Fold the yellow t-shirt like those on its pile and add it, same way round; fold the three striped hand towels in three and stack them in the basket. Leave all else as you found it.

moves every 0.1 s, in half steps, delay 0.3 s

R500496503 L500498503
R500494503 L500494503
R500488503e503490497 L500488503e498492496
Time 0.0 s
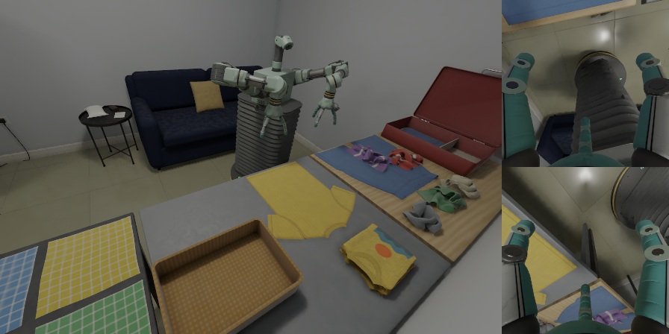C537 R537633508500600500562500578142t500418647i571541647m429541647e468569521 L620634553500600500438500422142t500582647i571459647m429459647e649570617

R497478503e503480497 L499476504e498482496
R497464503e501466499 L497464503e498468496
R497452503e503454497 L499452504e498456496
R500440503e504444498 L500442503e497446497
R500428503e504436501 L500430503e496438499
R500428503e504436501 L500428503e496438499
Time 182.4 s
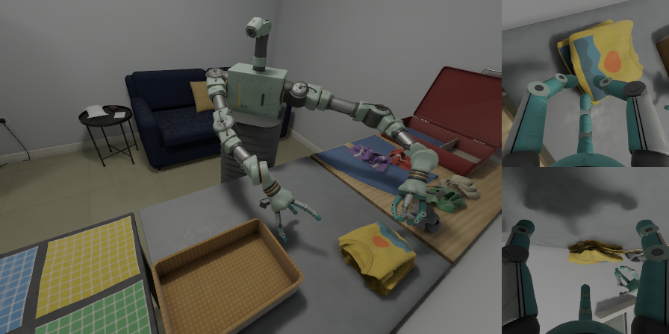C537 R556655373567566467568463564142t500418647i571541647m429541646e481606453 L651643374469573439431438462026t500521646i518490646m482490647e649588478

L457448500514510472500
L459448498514512472500
L457448497513512474500
L459450498513510474500
L469462499509508481500
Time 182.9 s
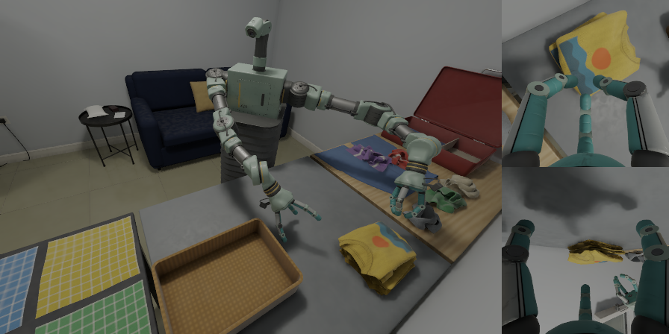C537 R556655373567566467568463564142t500418647i571541647m429541646e481606453 L644634374479583448419455462026t500521646i518490646m482490647e648585476

hold
hold
L497494503
hold
hold
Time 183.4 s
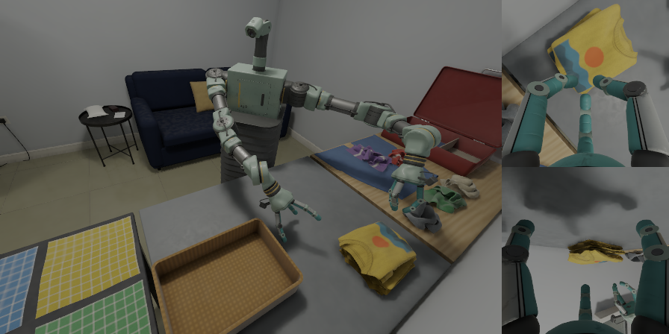C537 R556655373567566467568463564142t500418647i571541647m429541646e481606453 L638627373487588454412469465026t500521646i518490646m482490647e646585471

L493502493502504494500t500505500i504498500m496498500e490498481
L486510485504510490500t500513500i511493500m489494500
L483516477505514486500t500521500i518489500m482490500
L481520473505516483500t500522500i521488500m480488500
L480520471506518481500
L480520471506518481500t500508500i509495500
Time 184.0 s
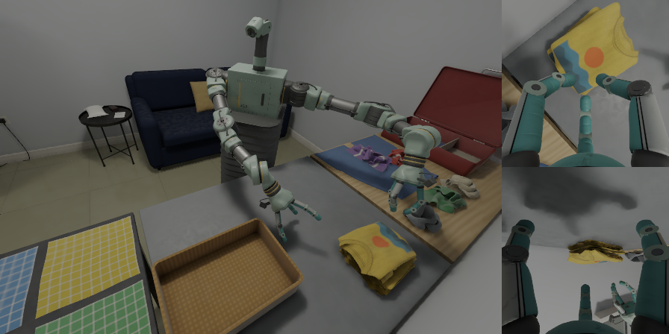C537 R556655373567566467568463564142t500418647i571541647m429541646e481606453 L637628373488589455411471466034t500526647i521488646m478488647e645584470

L480518471506518481500
L481518473505516483500
L481518473505516483500
L480520471505518483500
L480520471506518481500
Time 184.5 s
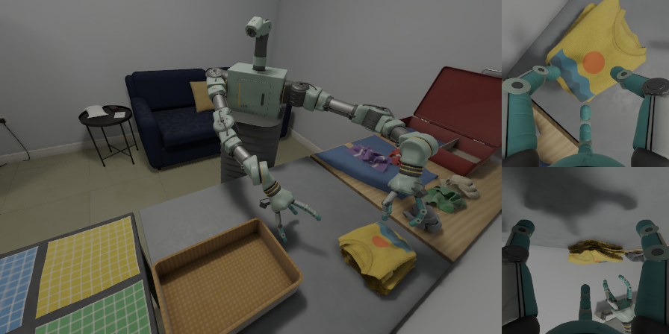C537 R556655373567566467568463564142t500418647i571541647m429541646e481606453 L634633366494592460404484477079t500548647i541476647m459476647e640585461

L480520471506518481500
L481520473506516481500
L481518473506516481500
L481518473504518480500
L480518471505518483500
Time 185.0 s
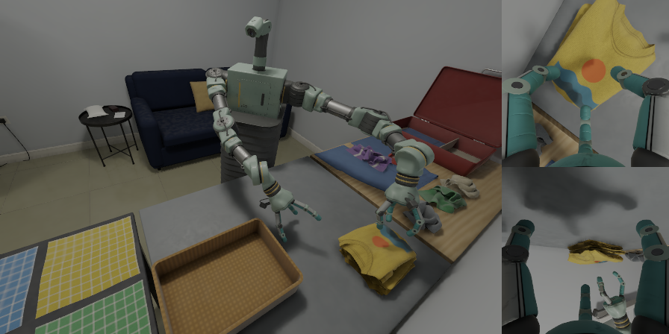C537 R556655373567566467568463564142t500418647i571541647m429541646e481606453 L631637361501593464401496487080t500548647i542476647m459476647e634587454

L480520471505518483500
L480520471505516483500
L480520471506518481500
L481520476506516481500
L486522482503512487500
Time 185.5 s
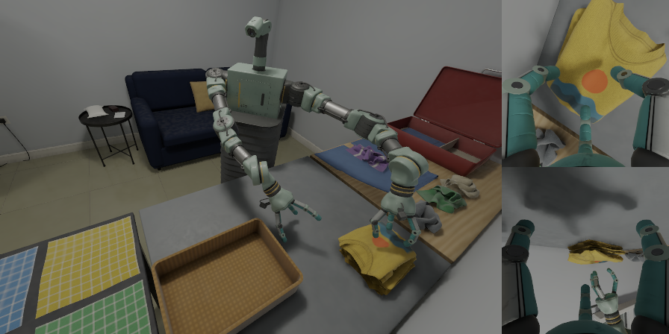C537 R556655373567566467568463564142t500418647i571541647m429541646e481606453 L628642355508594467400508499080t500548647i542476647m459476647e627587446

L491526492
L496528499
L497530503
L497532503
L497530503
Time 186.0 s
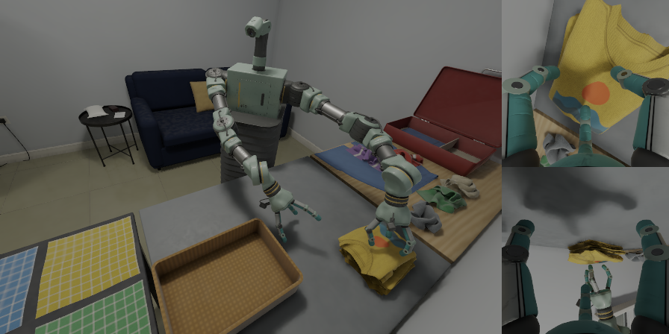C537 R556655373567566467568463564142t500418647i571541647m429541646e481606453 L625647350514594469402517508080t500548647i542476647m459476647e620589440

L496522504
hold
hold
hold
L499496504
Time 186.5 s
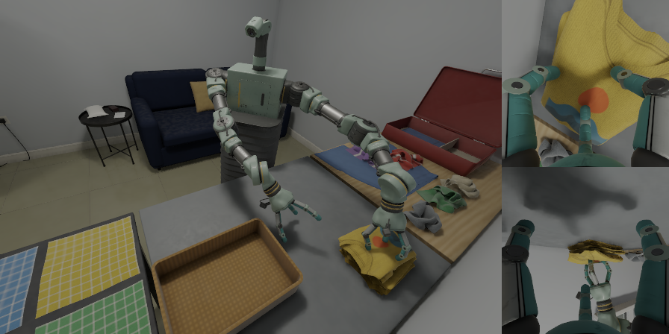C537 R556655373567566467568463564142t500418647i571541647m429541646e481606453 L625653350514594469402517508080t500548647i542476647m459476647e619592440

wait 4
L497500503
L497504503
L499508504
L499510504t500501500
L499510504
L499496504
